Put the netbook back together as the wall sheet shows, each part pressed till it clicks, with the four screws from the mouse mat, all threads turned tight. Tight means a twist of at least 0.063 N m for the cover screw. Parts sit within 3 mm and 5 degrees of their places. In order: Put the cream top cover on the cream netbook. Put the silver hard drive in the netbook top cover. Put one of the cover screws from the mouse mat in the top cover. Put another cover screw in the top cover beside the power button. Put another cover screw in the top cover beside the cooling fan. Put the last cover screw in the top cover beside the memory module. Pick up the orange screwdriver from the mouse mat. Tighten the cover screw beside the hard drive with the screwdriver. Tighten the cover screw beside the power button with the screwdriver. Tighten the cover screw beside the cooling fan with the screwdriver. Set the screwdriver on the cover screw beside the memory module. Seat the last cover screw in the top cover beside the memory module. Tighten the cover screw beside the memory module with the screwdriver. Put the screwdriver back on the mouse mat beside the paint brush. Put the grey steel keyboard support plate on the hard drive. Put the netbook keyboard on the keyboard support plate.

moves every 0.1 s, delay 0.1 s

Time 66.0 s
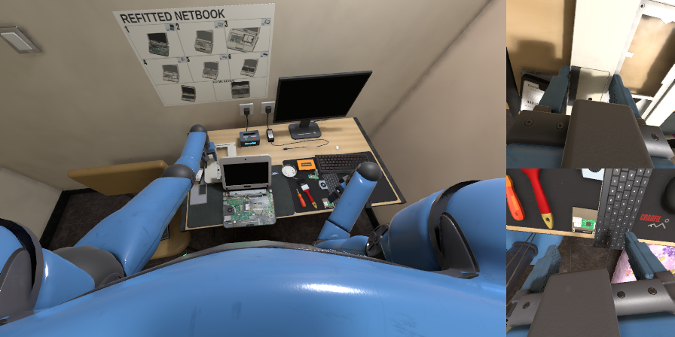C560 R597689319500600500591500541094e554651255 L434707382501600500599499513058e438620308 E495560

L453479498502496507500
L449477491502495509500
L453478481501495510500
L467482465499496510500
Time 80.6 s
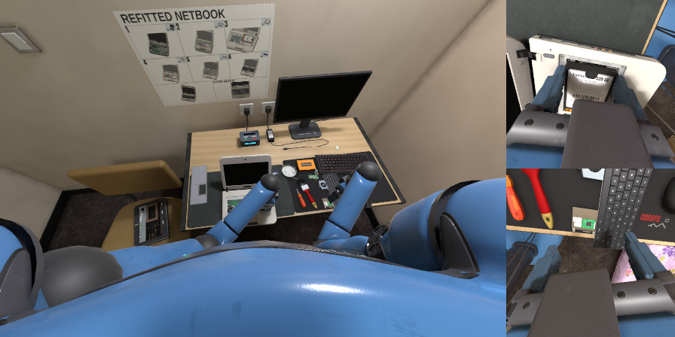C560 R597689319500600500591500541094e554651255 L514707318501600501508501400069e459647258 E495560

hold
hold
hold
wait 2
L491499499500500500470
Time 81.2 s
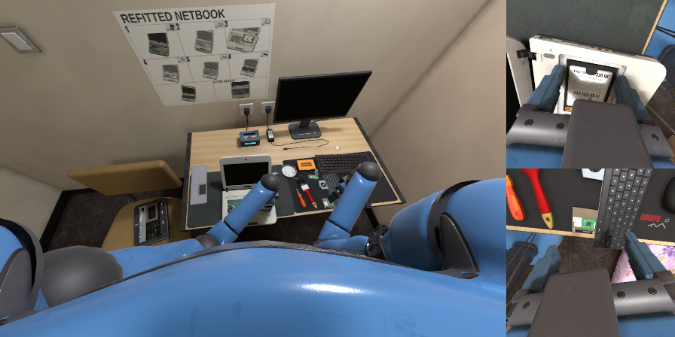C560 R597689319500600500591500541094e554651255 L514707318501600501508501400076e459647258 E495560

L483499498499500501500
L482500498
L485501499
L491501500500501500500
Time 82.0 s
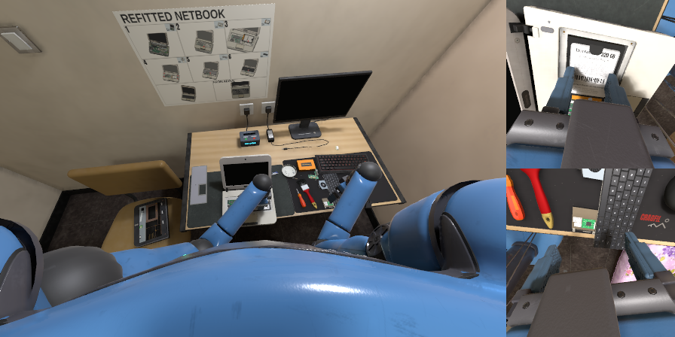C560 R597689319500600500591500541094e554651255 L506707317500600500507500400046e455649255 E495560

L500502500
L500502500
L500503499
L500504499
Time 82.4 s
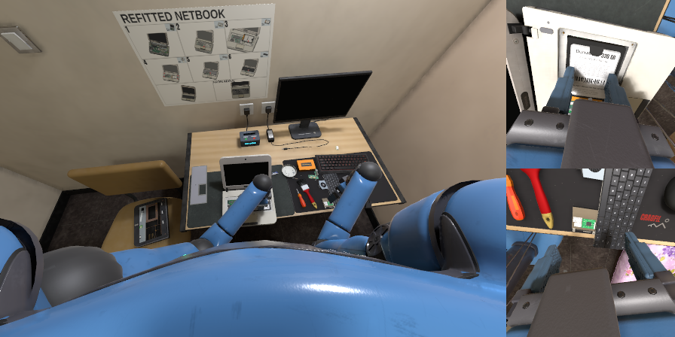C560 R597689319500600500591500541094e554651255 L506708317500600500507500400046e455649255 E495560

L500504500
L500505500
hold
L500506500
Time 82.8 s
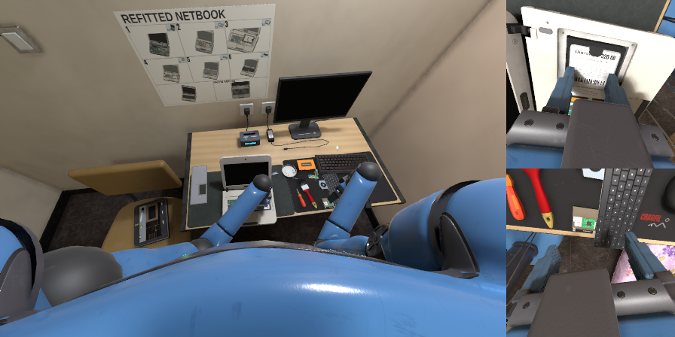C560 R597689319500600500591500541094e554651255 L506708317500600500507500400046e455649256 E495560

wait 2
R504502501499510498460 L500498500500500500488
R509504502498521497460 L498491500500499500500
R513505503498530495460 L487484499499495500500
R516506502497537493500 L473482497499491500500
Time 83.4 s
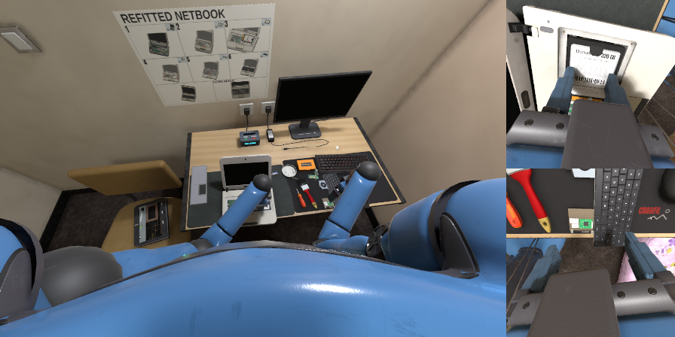C560 R599690319502600499597498526094e554651255 L506707317500600500508500400042e455649255 E495560

R516505502498540492460 L460486494499486500500
R516505502499540491460 L450492492498482501500
R517506501500540490460 L445497492497479501500
R518506502501540489466 L444500492497478501500
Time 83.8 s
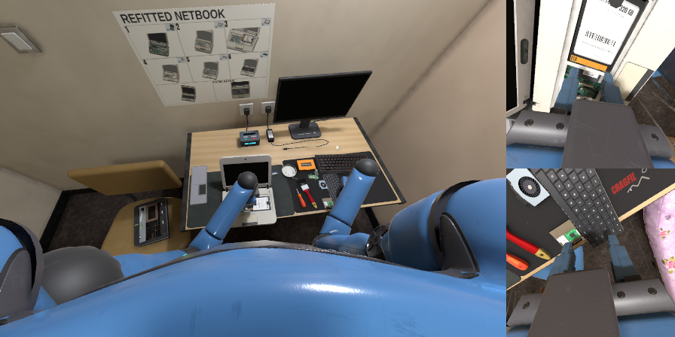C560 R606692320511599491594487468043e557650259 L489701315500600498528498404034e447650249 E495560

R517507502502539489500 L445500491498477501500
R517507503502539488500 L445498491499475502500
R518506502503539487500 L445494491499474502500
R517505502505539486500 L446491491499474502500
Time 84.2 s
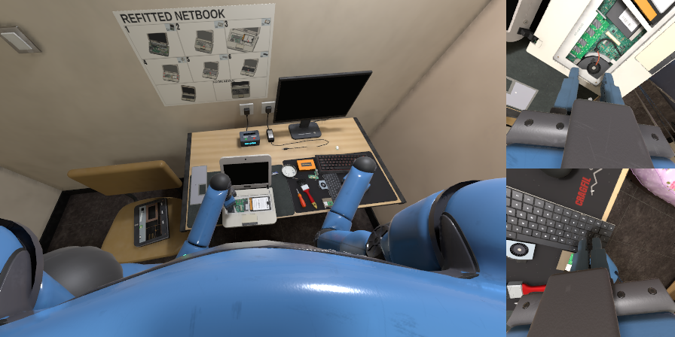C560 R614696321520597484556475421007e559649264 L465700311501600495559495420034e441651238 E495560

R517505502506539485500 L446490491499473503500
R517505502506538485500 L445490491500472503500
R518506502507537484500 L445491491500471503500
R517507502508536483500 L446493490500471503500
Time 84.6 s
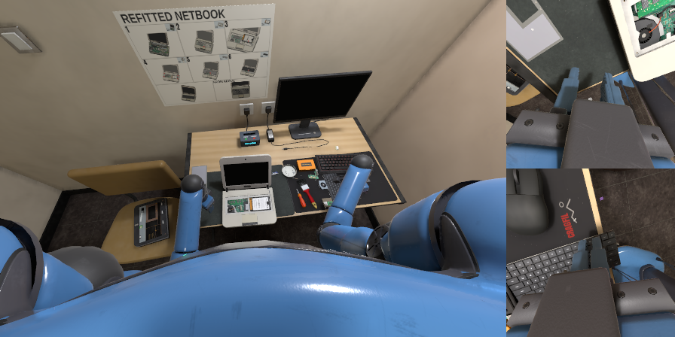C560 R622698322529593476496477403007e562648268 L441696307501600494587496450034e442651232 E495560

R518508503509535482500 L446492489502471503500
R517510502509533482500 L448492487503471502500
R513514501507525486500 L459493489503477502500
R507518500504516491500 L472495492503484502500
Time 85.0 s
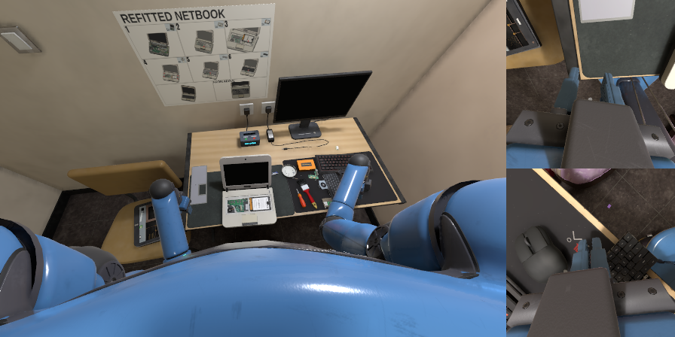C560 R630702323539587469442497418007e565646273 L417692302501600497600499492034e445650231 E495560

R503517500502508495500 L485497496502492502500
R501513500
R500507500
hold
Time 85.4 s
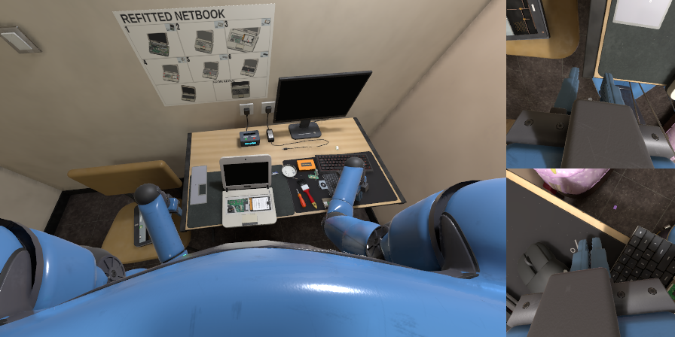C560 R632709323541584466431505428007e566645276 L410691300500600500600500507034e446650231 E495560

hold
hold
R500502501501499500500
R501505501
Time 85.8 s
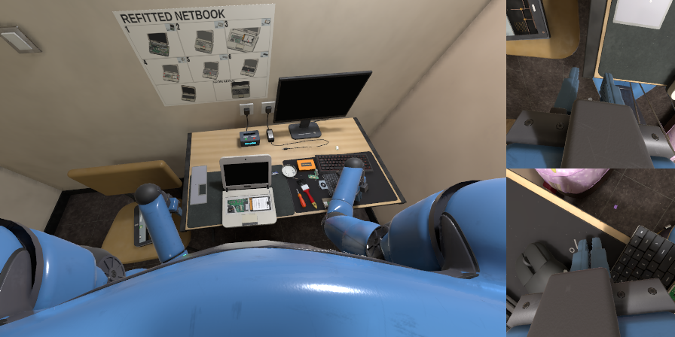C560 R632710323542585466431505428007e566645276 L410691300499600500600501507034e446650231 E495560

R501506500
R500505500
hold
hold
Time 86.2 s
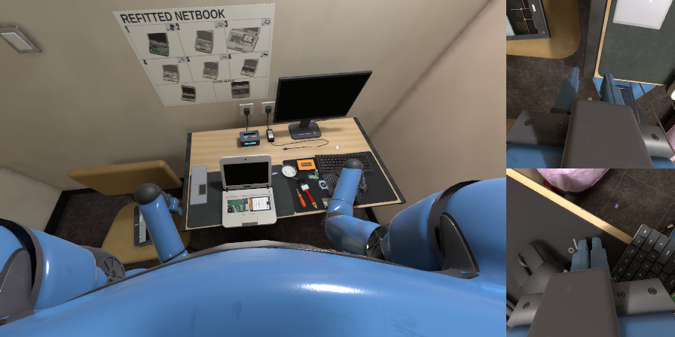C560 R632712323542585467431506428007e566645276 L410691300499600500600501507034e446650231 E495560

R500501500500500500497
hold
hold
L500500500
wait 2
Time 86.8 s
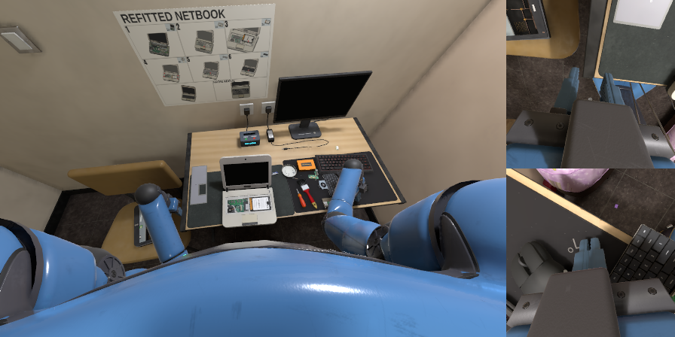C560 R632712323542585467431506428003e567645276 L410691300499600500600501507034e447650231 E495560

hold
hold
R500501500501500500509
hold
hold
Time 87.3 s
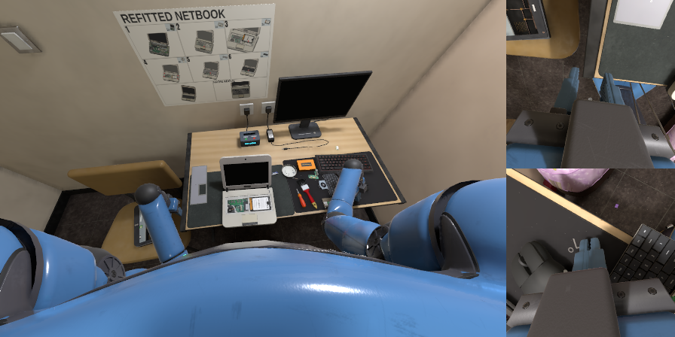C560 R632712323542585467431506428003e566645276 L410691300499600500600501507034e446650231 E495560

hold
hold
hold
R500493500
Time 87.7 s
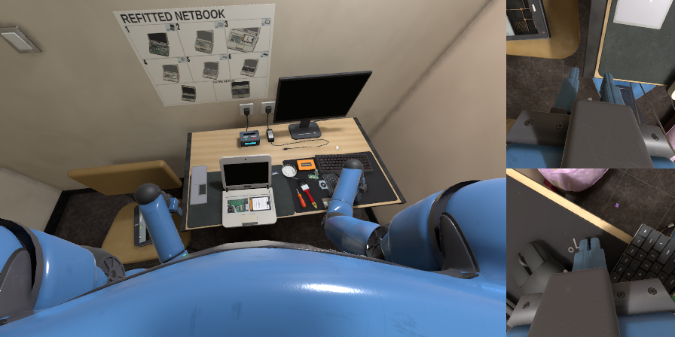C560 R632712323542585468431506428004e566645276 L410691300499600500600501507034e446650231 E495560

R499486500499499501500
R492481499497493504500
R482480498495486507500
R469485498491477511500
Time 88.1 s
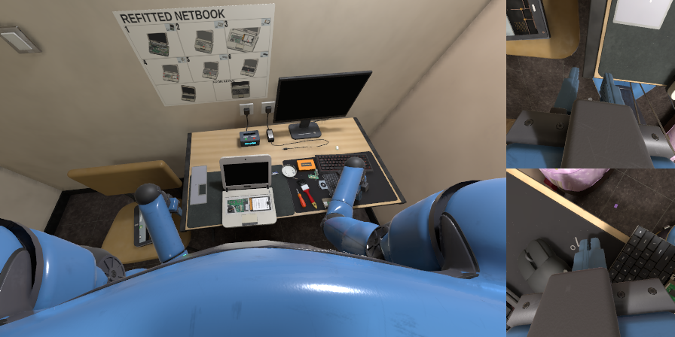C560 R630707323541585468435503424004e565646274 L410691300499600500600501507034e446650231 E495560

R460491497488469514500
R457496496488466515500
R457499495489465516500
R459500495489464516500
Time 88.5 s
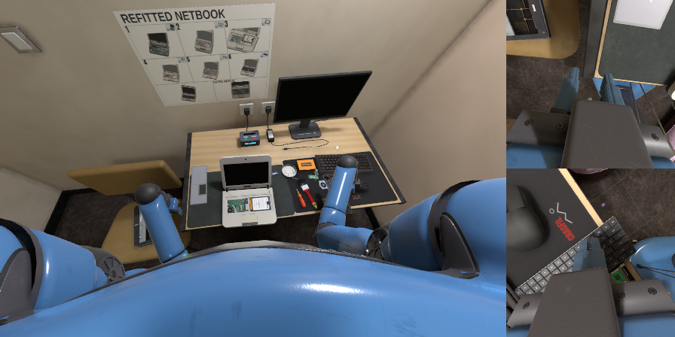C560 R614702322537588472474481405004e558649266 L410691300499600500600501507034e446650231 E495560

R460502495490464515500
R460503496491463515500
R461502496491463514500
R461502496492463513500
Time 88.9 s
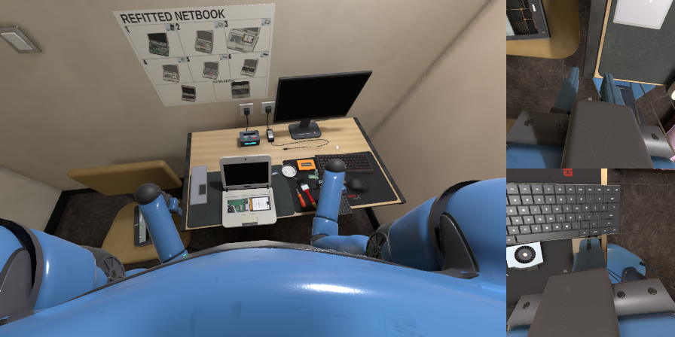C560 R596702320531592477533468411004e553650258 L410691300499600500600501507034e446650231 E495560

R462501496492462513500
R462500496493462512500
R463500496494462511500
R464499495494462511500
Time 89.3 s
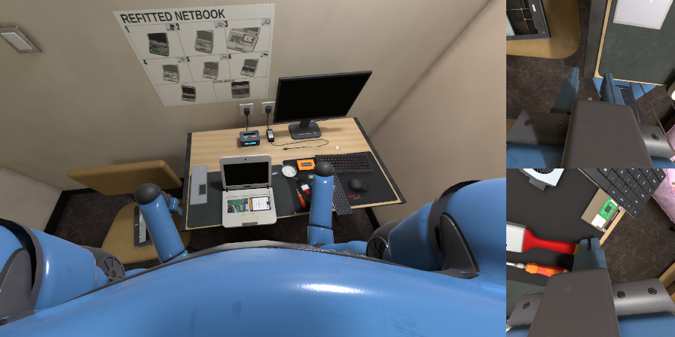C560 R579703319525595483580470449004e550651250 L410691300499600500600501507034e446650231 E495560

R464498495494462511500
R464499496495461510500
R464500495496461510500
R465499495497461510500
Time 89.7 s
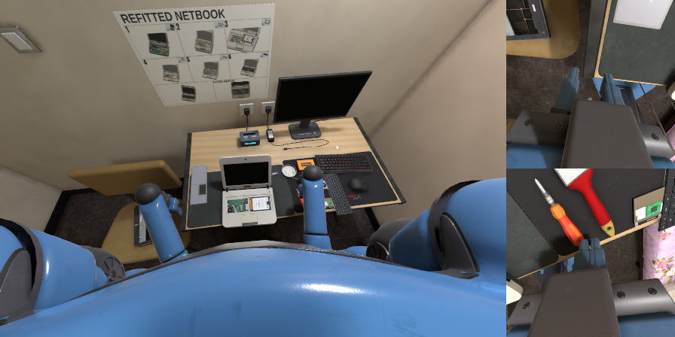C560 R563702317519597487598482506004e549651244 L410691300499600500600501507034e446650231 E495560

R465499495497461509500
R465500495498461508500
R466500496499461508500
R466499496499461508500
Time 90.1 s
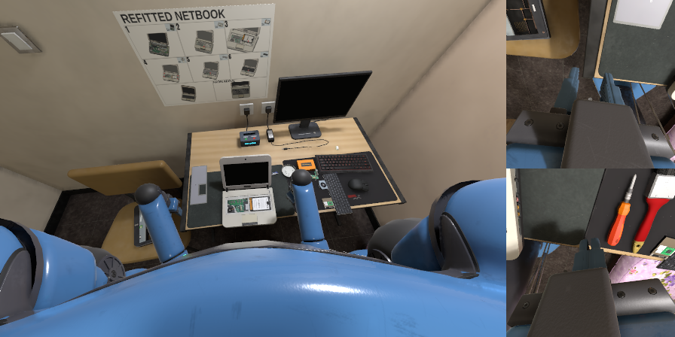C560 R548702314512599493578495562004e550651240 L410691300499600500600501507034e446650231 E495560

R466498496500461507500
R466498495501461506500
R467499495501462506500
R472502496501468505500
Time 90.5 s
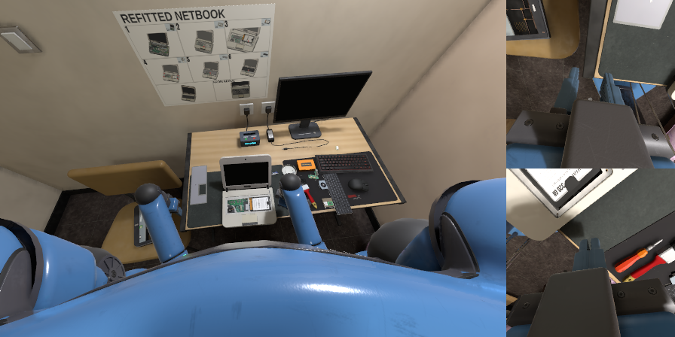C560 R532701312505600497529501596004e552650238 L410691300499600500600501507034e446650231 E495560

R479506497501476504500
R490509498501488502500
R497509499
R500505500
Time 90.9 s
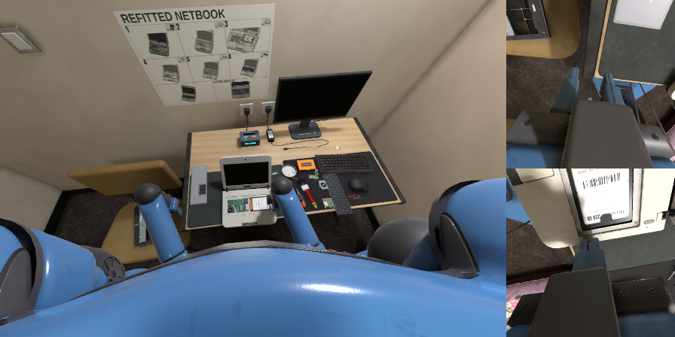C560 R523704311500600500493500600004e554650237 L410691300499600500600501507034e446650231 E495560

R501501500500500500500
hold
R500500500
hold
R499502499
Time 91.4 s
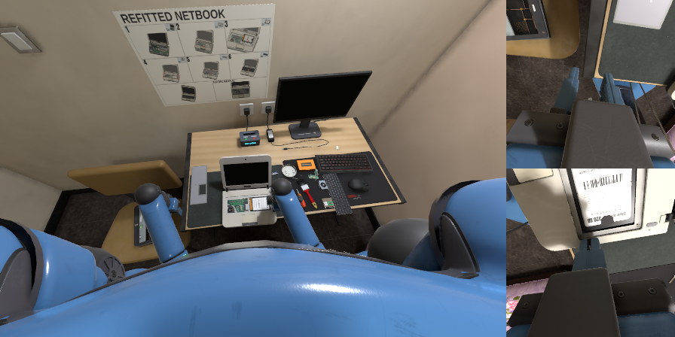C560 R523705311500600500493500600004e554650237 L410691300499600500600501507034e446650231 E495560

R499504499
R499506499
R499505499
hold
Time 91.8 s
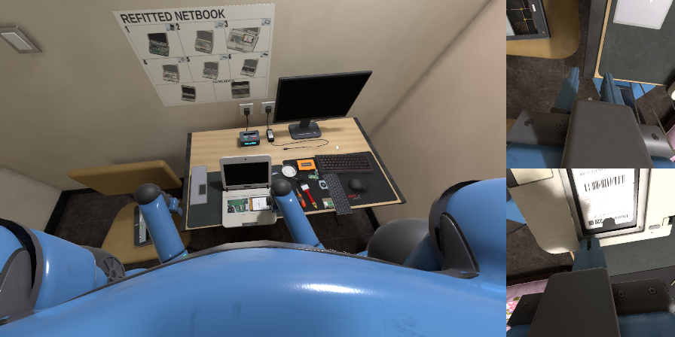C560 R523707311500600500493500600004e554650237 L410691300499600500600501507034e446650231 E495560

R500501499
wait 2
R499500499
R498500499
R498499499
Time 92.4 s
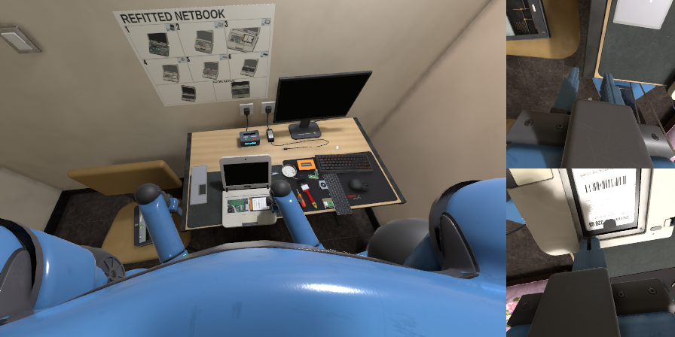C560 R523707310500600500493500600004e554650237 L410691300499600500600501507034e446650231 E495560

R498499500
R497499500
R497499500
R498499500500499501500
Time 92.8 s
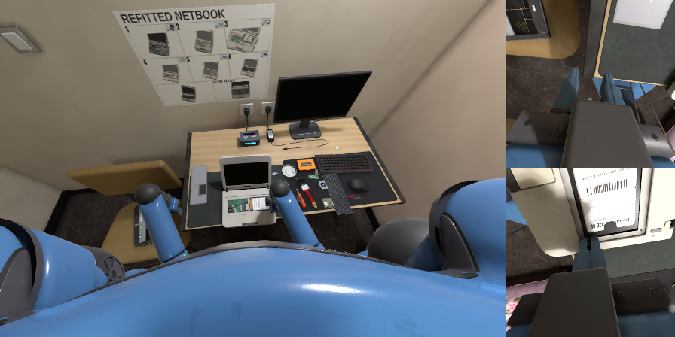C560 R522707310500600500493500600004e554650237 L410691300499600500600501507034e446650231 E495560

R500500500
R502500500500500500500
R503500500
hold
